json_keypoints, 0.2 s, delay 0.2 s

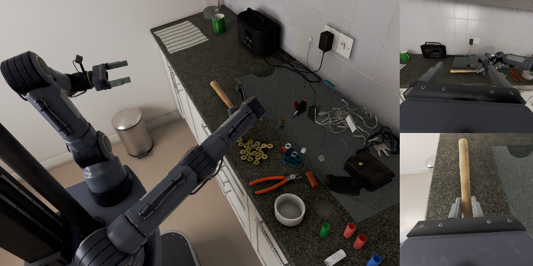R 639 257 39, 0 77 -64, 100 0 0, 24. L 272 412 301, 99 -10 -7, -10 -100 -2, 110. Camera 307 -559 844, 13 68 -72, 92 -35 -17
{"right": {"points": [638.7, 165.1, 115.8, 616.9, 256.9, 38.6, 660.4, 257.0, 38.6]}, "left": {"points": [152.5, 423.2, 309.2, 265.3, 347.1, 299.3, 277.9, 476.5, 302.1]}}

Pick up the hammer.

{"right": {"points": [628.9, 110.8, 164.0, 626.4, 205.4, 89.6, 646.1, 206.2, 92.6]}, "left": {"points": [152.1, 422.7, 309.3, 264.9, 346.6, 299.4, 277.5, 476.0, 302.4]}}
